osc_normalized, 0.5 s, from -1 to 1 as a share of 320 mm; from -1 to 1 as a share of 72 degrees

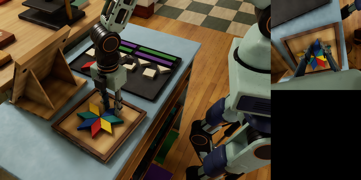R 466 136 45, 1 -1 -100, -94 35 -1, 37. Base. Camera 253 678 689, 17 -70 -70, -97 -23 0

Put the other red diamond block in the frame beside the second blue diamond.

[0.002, -0.044, 0.073, 0.000, 0.000, 0.000, 0.46, 0.000, 0.000, 0.000]
